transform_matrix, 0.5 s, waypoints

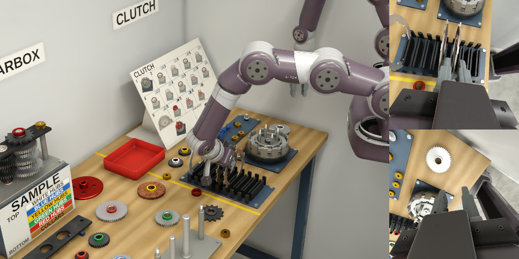R 352 -307 178, 0 -1 -100, -88 -47 1, 30. L 476 124 115, -15 -69 -71, -98 21 1, 15. Base. Camera 90 1446 1019, 30 -81 -50, -94 -35 0
right matrix: 0.471 -0.882 -0.003 0.352 -0.882 -0.471 -0.006 -0.307 0.004 0.006 -1.000 0.178; gripper: 0.030
left matrix: -0.143 -0.978 -0.149 0.476 -0.695 0.207 -0.689 0.124 0.705 0.005 -0.709 0.115; gripper: 0.015
base: 0.000 0.000 0.000

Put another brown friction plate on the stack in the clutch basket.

right matrix: 0.471 -0.882 -0.003 0.352 -0.882 -0.471 -0.006 -0.308 0.004 0.006 -1.000 0.178
left matrix: -0.143 -0.978 -0.149 0.476 -0.695 0.206 -0.689 0.123 0.705 0.005 -0.709 0.126; gripper: 0.000
